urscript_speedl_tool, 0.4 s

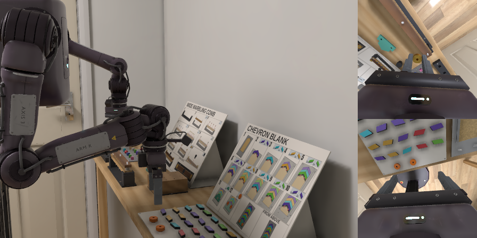R -69 407 1185, 0 100 0, 17 0 -99, 110. L -248 381 1843, 0 100 0, -91 0 42, 24. Base. Camera 531, 0 17 99, 100 1 0

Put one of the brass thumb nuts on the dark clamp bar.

speedl(in_tool([0.000, 0.000, 0.000, 0.00, 0.00, 0.00]), a=5) # right
rq_move(0) # right
speedl(in_tool([-0.028, 0.086, 0.010, 0.01, 0.01, -0.85]), a=5) # left
rq_move(255) # left
set_base([0.000, 0.000, 0.000])
